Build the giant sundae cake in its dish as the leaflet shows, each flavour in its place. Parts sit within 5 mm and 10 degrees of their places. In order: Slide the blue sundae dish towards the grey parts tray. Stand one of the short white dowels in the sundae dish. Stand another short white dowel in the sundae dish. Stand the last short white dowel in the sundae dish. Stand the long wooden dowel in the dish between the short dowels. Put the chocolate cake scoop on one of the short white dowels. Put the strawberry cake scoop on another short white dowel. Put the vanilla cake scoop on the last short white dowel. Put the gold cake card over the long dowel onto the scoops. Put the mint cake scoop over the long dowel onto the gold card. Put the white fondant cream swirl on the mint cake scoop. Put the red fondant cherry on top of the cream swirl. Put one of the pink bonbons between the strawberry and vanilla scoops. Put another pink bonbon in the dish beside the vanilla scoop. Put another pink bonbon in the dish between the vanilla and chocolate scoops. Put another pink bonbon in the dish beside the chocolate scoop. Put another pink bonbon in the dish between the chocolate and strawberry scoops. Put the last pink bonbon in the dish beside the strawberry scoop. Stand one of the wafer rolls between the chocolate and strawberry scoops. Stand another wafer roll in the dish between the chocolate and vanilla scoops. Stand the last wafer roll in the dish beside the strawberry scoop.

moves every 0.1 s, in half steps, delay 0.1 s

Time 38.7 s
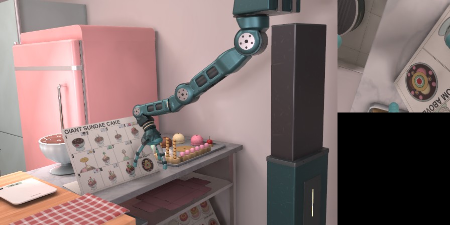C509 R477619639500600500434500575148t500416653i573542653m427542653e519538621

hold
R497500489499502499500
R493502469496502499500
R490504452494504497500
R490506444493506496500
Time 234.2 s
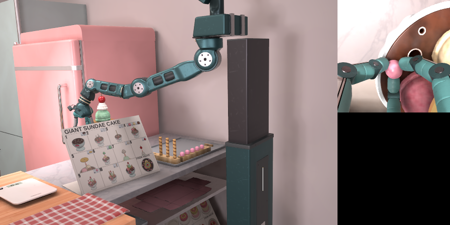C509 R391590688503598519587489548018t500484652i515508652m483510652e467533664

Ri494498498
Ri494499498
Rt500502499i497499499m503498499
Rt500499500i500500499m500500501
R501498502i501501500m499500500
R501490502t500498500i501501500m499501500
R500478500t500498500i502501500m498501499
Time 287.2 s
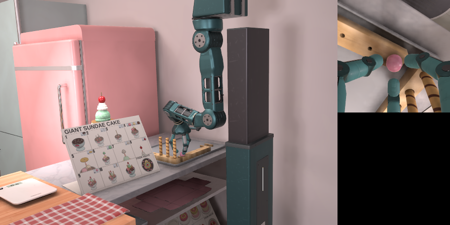C509 R512622693500600500432500427035t500475652i522513653m477513652e547569634

R500514500500500500500t500505500i495497500m504498500
R500506500t500505500i495497500m504497500
Rt500505500i495497500m504497500
Rt500505500i495497500m504497500
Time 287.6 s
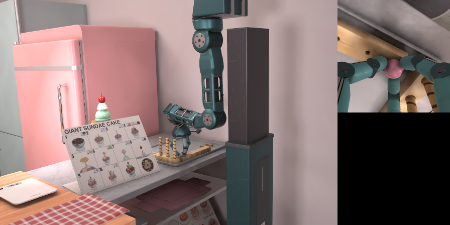C509 R512625693500600500432500427023t500481653i516509653m482511653e547569634

Rt500500499i499500500m505497500
Rt500502499i496498498m502499499
Rt500506498i492496496m506497497
Rt500506498i493496496m504497497
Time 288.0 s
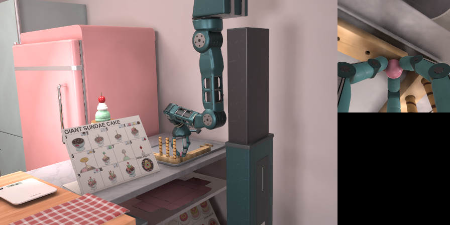C509 R512624693500600500432500427020t500482653i515509653m484509653e547569634

hold
R500498500i494496497
R500488500
R500474500
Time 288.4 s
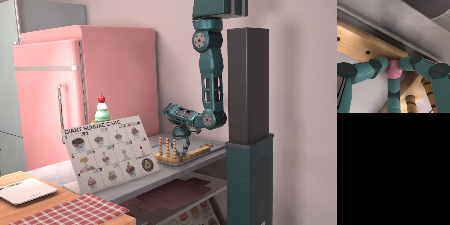C509 R512624693500600500432500427019t500483653i515509653m484509652e547569634

R498456501
R497442502
R488426507502496499500
R475418514504494499500
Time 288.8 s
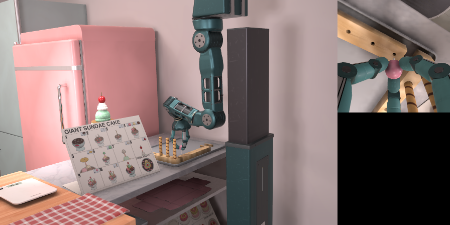C509 R512614693500600500432500427019t500483653i515509653m484509652e547569634

R457418523506488498500t500505498i493496497m506497497
R442422530508484497500t500506498i492495497m507496497
R427430534510482497500t500506497i492495496
R417438534510480497500t500504498i494496497m504497498
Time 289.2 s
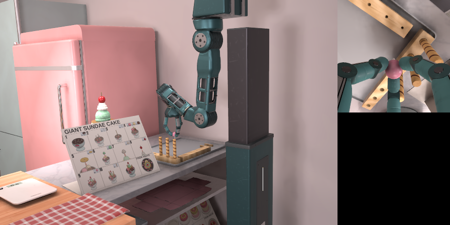C509 R502597699501600506439505421019t500483653i515509653m484509652e538569642

R411448532509478498500
R405452528508476497500
R403456522508476497500
R401460519505478496500
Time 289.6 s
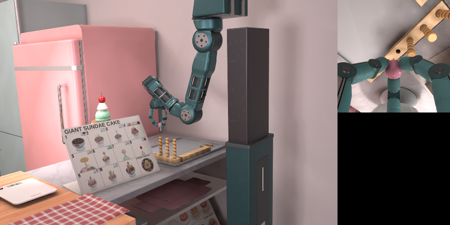C509 R483585705502599512453512412019t500482653i515509653m484509652e523565651

R400462512502478496500
R397462504501478494500
R397464494498478494500
R399464485495480494500
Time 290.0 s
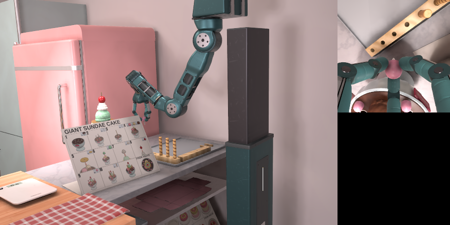C509 R461577707505599514469515406019t500482653i515509653m484509652e506558657

R402466472491484492500t500506498i493495497m506496498
R404472461488488491500i493495496m506496497
R411486448486494495500i493495497
R419502439487500500500i493495496m506496497
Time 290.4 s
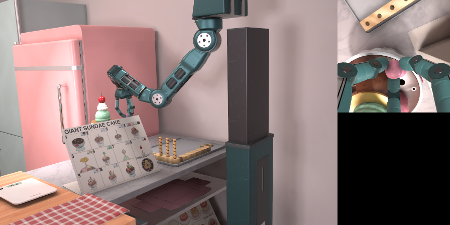C509 R440571700510599508480510403019t500483653i515509653m484509652e489546659

R432520436489508506500t500506497i492495496m506496497
R445534442493514511500i492495496m506496497
R459540454494514512500i492495496m506496497
R470538465497512512500i492495496m506496497
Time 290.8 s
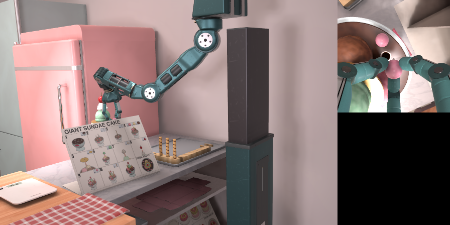C509 R427576687506600501473502404018t500483652i515509653m484509652e480539655

R480530478500510510500
R486520485501506507500t500505498i494495497m505496498
R492510493t500504498i495496497m504497498
Ri495496497m504497498
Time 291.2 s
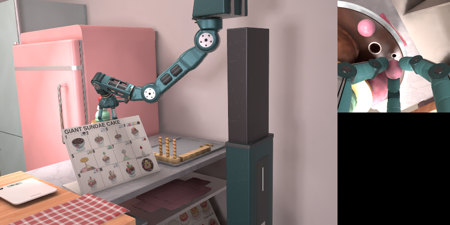C509 R422582683500600500468500405019t500483652i515509653m484509652e479539652

Ri495496497
Ri495496498
hold
R503502500i494496498
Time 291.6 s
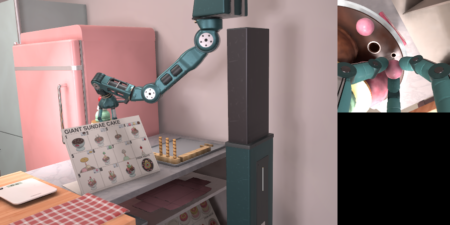C509 R422582683500600500468500405019t500482652i515509653m484509652e479539652

R503506500
R501510502499500498500
R500512500i494495497
R500510500i494495497
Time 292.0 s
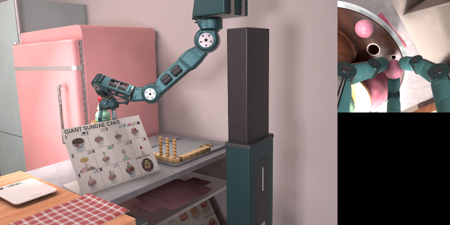C509 R423584683501600500468500405019t500482652i515509653m484509652e480539652

R500512500i494495497
R500512500i494495497
R500512500i494495497m504497498
R500510500i494495497m504497498
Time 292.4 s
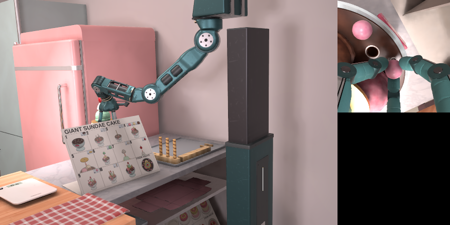C509 R422586683501600499468500405019t500482652i515509653m484509652e480540652

R500512500i494495497m504497498
R500512500i494495497m504497498
R500512500i494495497m504497498
R500510500i494495497m504497498
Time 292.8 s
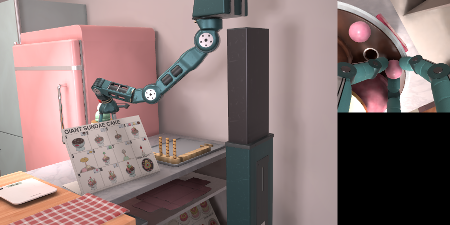C509 R423589683501600499468500405019t500482652i515509653m484509652e480540652

R500510500i494495497m504497498
R500512500i494495497m504497498
R500510500i494495497m504497498
Ri495495497m504497498
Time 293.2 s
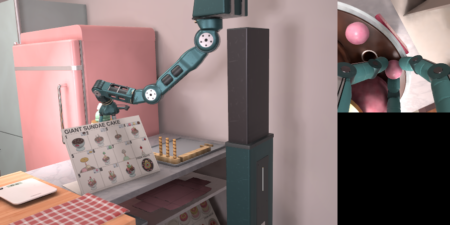C509 R423591683501600500468500405019t500482652i515508653m484509652e480540652

Ri494495497m505496498
Rt500505498i494495496m506496497
R498500501t500506498i493494496m507495497
Ri493494496m506495497
Ri493494496m506495497
Ri493494497m506495497
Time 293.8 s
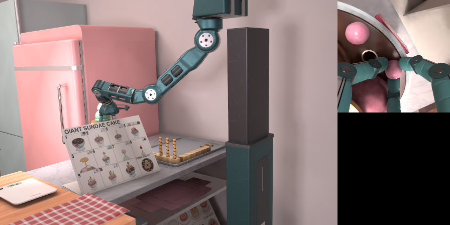C509 R422591683501600499468500405018t500483652i515509653m484509652e480540652

Ri493494497m506495497
R500502500i493494496m506495497
Rt500505498i493494496m506496497
R501500502t500502499i497497499m503498499
Rt500499500i501500500m499500500
hold
R500500500t500498500i502501500m499501500
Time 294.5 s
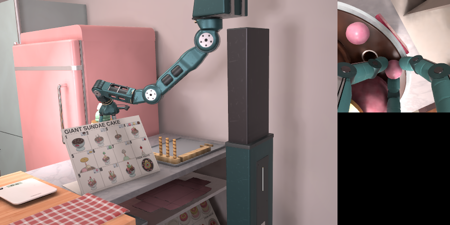C509 R422590683501600500468500405021t500481653i516509653m483510653e481540652

Rt500498500i502501500m498501500
Rt500496500i504502500m496502500
R500500500t500496500i504503500m495503500
Rm495503500
Rm496502500
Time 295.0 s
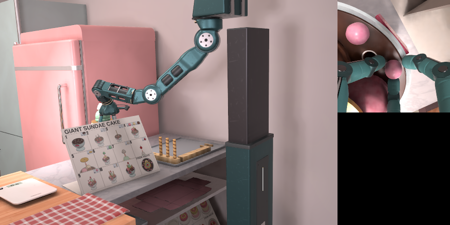C509 R423591683501600500468500405030t500477653i520511653m479512652e481540652

hold
R500494500
R500486500i500500499
R500476500
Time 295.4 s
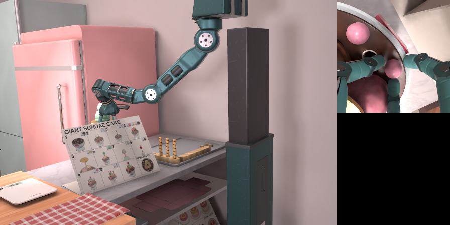C509 R423590683501600500468500405033t500476653i521512653m476514652e481540652

R500470500m501499500
R500472500m503498500
R500480500
R500490500
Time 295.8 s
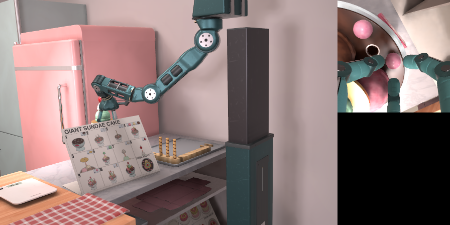C509 R423584683500600500468500405032t500476653i521512652m478513652e480540652

R500496500
hold
hold
R501486502t500499500i501501500m499501500
R501470502t500496500i503502500m497502500
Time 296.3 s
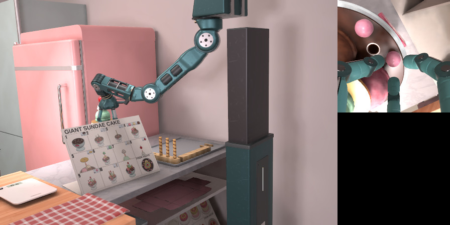C509 R422583683501600499468500405031t500476653i521512652m479512652e480539652

R501452507503496500500
R504442515506492501500
R508442529508486501500
R515454542511480501500
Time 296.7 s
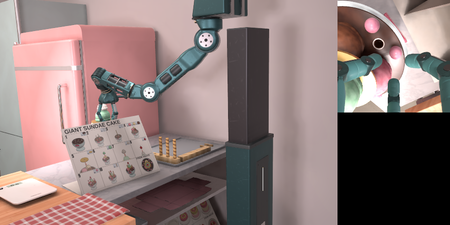C509 R423574684500600502470501405038t500472653i523514652m477514652e479538653

R526476556514476502500
R540494565517472502500
R560512570515472503500
R576524565514476505500
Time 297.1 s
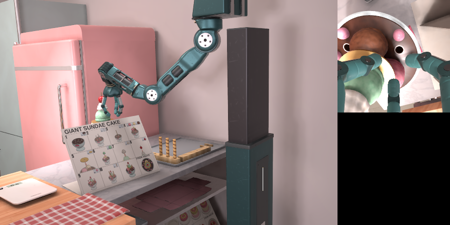C509 R428568696498599511487511401038t500472653i524514652m476514652e484543655

R592528550508486504500
R603524531502496503500
R608520512497506502500
R609516497491514502500
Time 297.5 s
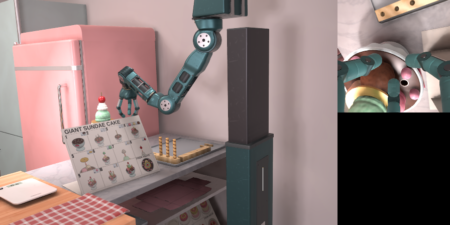C509 R446573707493598516498516401038t500472653i524514652m476514652e500555657

R608512479490520500500
R605510469488522497500
R601518457489520493500
R594530452493516491500
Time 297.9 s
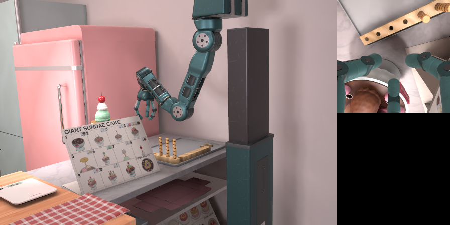C509 R469576703494599511486510402038t500472653i524514652m476514652e515562654

R585548449499510488500
R576560448503504488500
R568562447505500486500
R563556451503500488500
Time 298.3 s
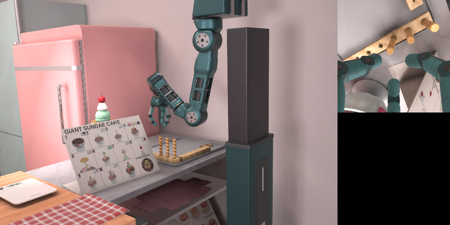C509 R488585693501600509479509403038t500472653i524514652m476514652e531568645

R552544457501502492500
R541532465499502493500
R530522474499502496500
R521514484499504496500
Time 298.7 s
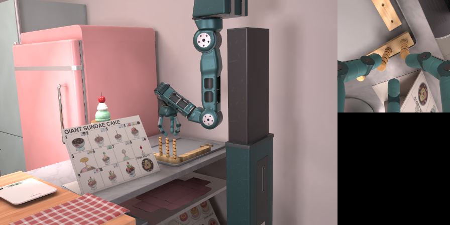C509 R500594684508599511479513403038t500472653i524514652m476514652e546569637

R511506491499502498500
hold
hold
hold
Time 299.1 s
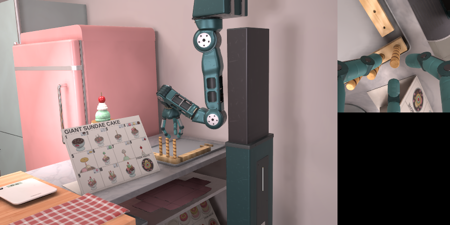C509 R503596681509599511478513403038t500472653i524514652m476514652e549569635

R497514500t500506500i496498500m504498500
R496526501
R497534500t500506500i496498500m504498500
R500534500t500506500i496498500m504498500
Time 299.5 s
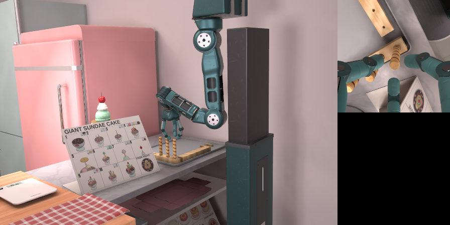C509 R502599681510599510478512403032t500477653i521512652m479512652e550569635

R500528500t500506500i496498500m504498500
R500516500t500506500i496498500m504498500
R500508500t500506500i496498500m504498500
Rt500506500i496498500m504498500
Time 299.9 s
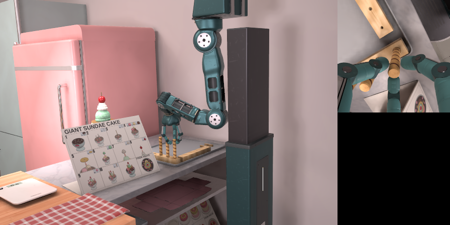C509 R502605681510599510478512403020t500484653i517510652m483510652e552568635

Rt500506500i496498500m504497500
Rt500506500i496498500m505497500
Rt500503498i496498498m504498498
R500500500t500507495i490495494m509495494
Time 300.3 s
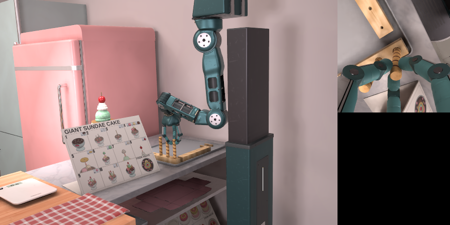C509 R502605681510599511478512403012t500489654i514508653m486508653e552568634

Rt500511493i485491491m515492491
Rt500512493m515492491
R500498500t500511494
R500486500
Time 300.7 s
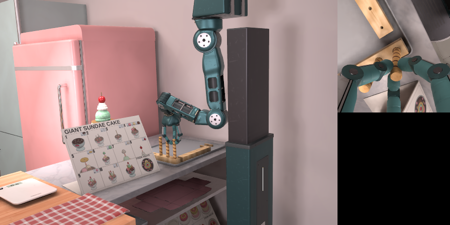C509 R502605681510599510478512403010t500490652i513508652m487508652e552568634

R500474500
R500460500
R498446501
R499432506503496498500
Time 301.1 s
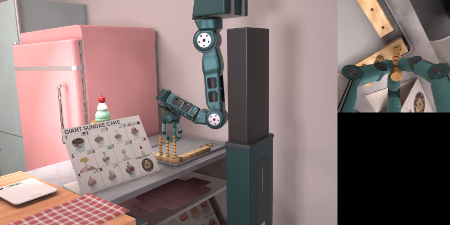C509 R502600681509599511478512403010t500491652i513508652m487507652e550569635

R500424510508490494500
R493414513515484491500
R482408516521480488500
R467406516523480490500
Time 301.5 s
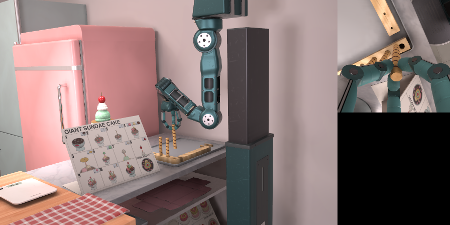C509 R502584683512598517485519403010t500491652i513508652m487507652e543569638

R453410514519480492500
R441414513516484495500
R434418513514486499500
R427426514510488503500
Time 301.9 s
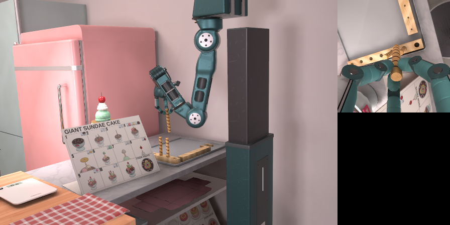C509 R493564687514593533500533406010t500491652i513508652m487507652e526567642

R421432513505490504500
R415440515501492504500
R410450514498492507500
R404464514495494506500t500510495i485492491m515493492
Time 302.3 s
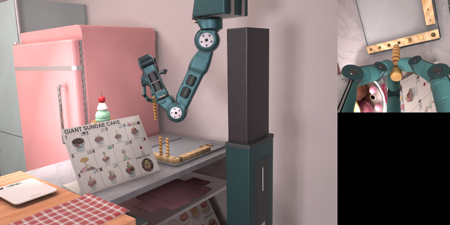C509 R476549690509592538506537407010t500491652i513508652m487507652e505560645

R400476515491496507500
R397494514488496507500
R397510511485496507500
R401528509481496505500
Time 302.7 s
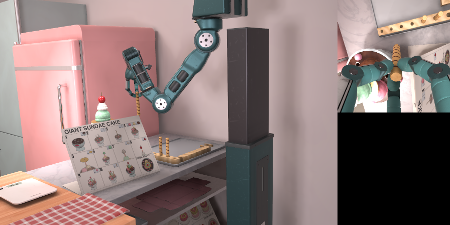C509 R455544693504595532508532405010t500491652i513508652m487507652e490550649

R405542505480498503500
R416550502481500502500m515493492
R429552500481500502500m515493492
R446548499483500501500m515493492
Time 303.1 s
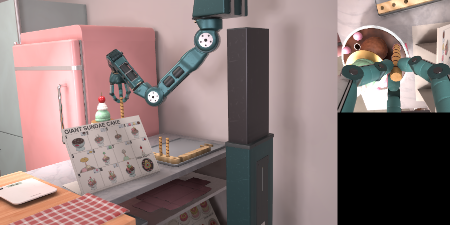C509 R435552694503598519509519402010t500491652i513508652m487507652e483542653

R459542499487500500500m515493492
R472532499491500502500m515493492
R480522498494500502500m515493492
R490510497m515493492
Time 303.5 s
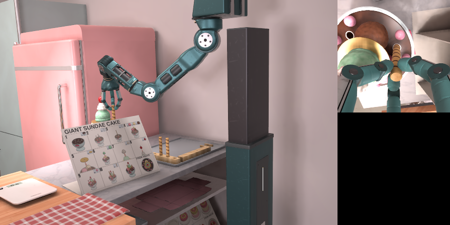C509 R425561693504599509509509401010t500491652i513508652m487507652e480538655

Rm515493492
R500502500500500500500m515493492
Rm515493492
Ri485492492m515493492
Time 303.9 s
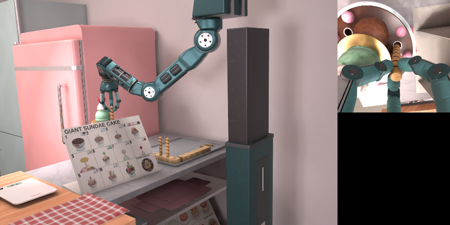C509 R424562693504600508509508401010t500491652i513508652m487507652e479538656

Ri485492492m515493492
R500502500499500498500i485492492m515493492
R501506502498500497500i485492491m515493491
R501508502i485492491m515493491
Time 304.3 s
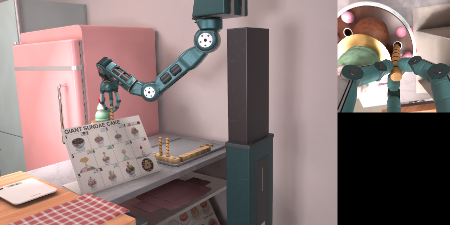C509 R424562693504600508509507401010t500491652i513508652m487507652e479538656

R500510500i485492491m515493491
R500512500i485492491m515493492
R500512500i485492491m515493492
R500512500i485493492m515493492
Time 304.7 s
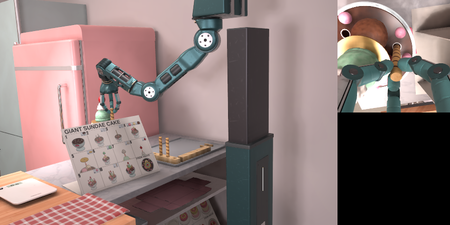C509 R424564693505600507509506401010t500491652i513508652m487507652e479538656

R500512500i485493492m515493492
R500510500i485493491m515493492
R500510500i485493491m515494492
R500512500i485493491m515494492
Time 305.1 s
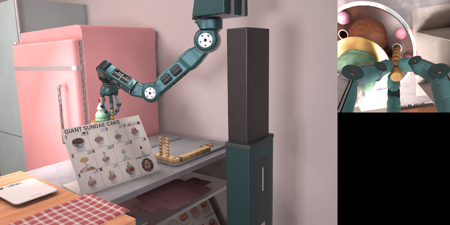C509 R424567693505600507509506401010t500491652i513508652m487507652e480539656

R502512499i485493492m515494492
R502512499i485493492m515494492
R500512500i485493492m515494492
R500512500i485493491m515494491
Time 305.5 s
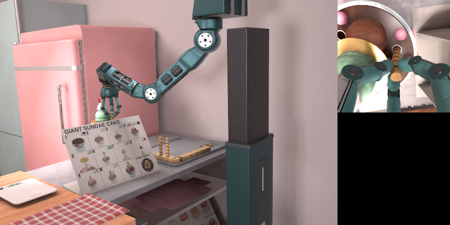C509 R424569693505600507509506401010t500491652i513508652m487507652e481540655

R500510500i485493491m516494491
R500510500i485493492m515494492
R500510500i485493492m515494492
R500512500i484493492m515494492
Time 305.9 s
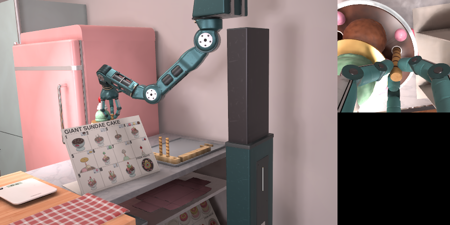C509 R424572693505600507509506401010t500491652i513508651m487507652e482541655

R500508500i484493492m515494492
R500504500i484493491m515494492
Ri484493491m515494492
Ri484493491m515494492
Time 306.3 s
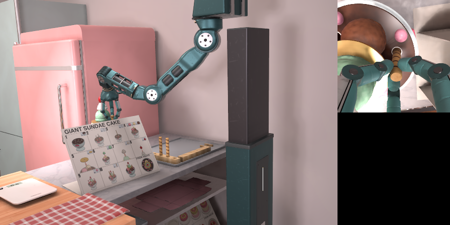C509 R424573693505600507509506401010t500490652i513508652m487507652e482541655

Rt500509495i485493492m515494492
Rt500504498i493497497m507497497
R500500500t500499500i500500501m500500501
R500492500i501500500m499500500
R500482500t500499500i501501500m499501500
R501472502499502506500t500498500i501501499m499501499
R505466504497508512500t500497499i502501499m497501499
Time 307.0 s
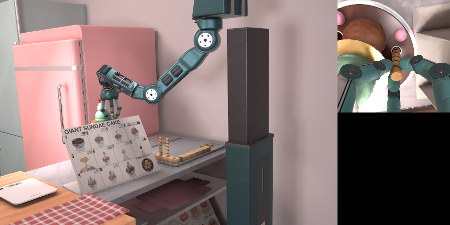C509 R424571693505600507509506401014t500488652i515509652m485509652e482541655

R512472506494518522500t500488500i508505500m492505500
R517482509490526533500t500486500i510506500m490506500
R526492510485536542500t500489501i507504501m493504501
R530496512481542548500m497502500
